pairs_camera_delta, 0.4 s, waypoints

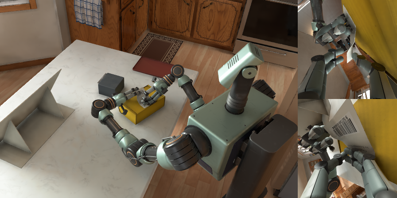R -24 15 1559, -74 67 5, 44 43 79, 0, tips 0 -8 144, 12 0 145, -12 -1 145. L -68 -35 1569, 75 -35 56, -46 32 83, 19, tips 0 19 145, 12 -17 147, -12 -16 146. Base. Camera 2073, 4 -74 -67

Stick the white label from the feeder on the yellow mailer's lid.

R: position x=-1 y=+5 z=+3 rotation rx=-0.5 ry=+0.1 rz=-0.1 thumb thumb_x=+0 thumb_y=+2 thumb_z=+0 index index_x=+0 index_y=+3 index_z=+1 middle middle_x=+0 middle_y=+4 middle_z=+1 | L: position x=-8 y=-7 z=+3 rotation rx=+0.1 ry=-0.1 rz=+0.0 grip=+1 thumb thumb_x=+0 thumb_y=+0 thumb_z=+0 index index_x=+0 index_y=+0 index_z=+0 middle middle_x=+0 middle_y=+0 middle_z=+0 | base forward=+0 left=+0 turn_left=+0.0
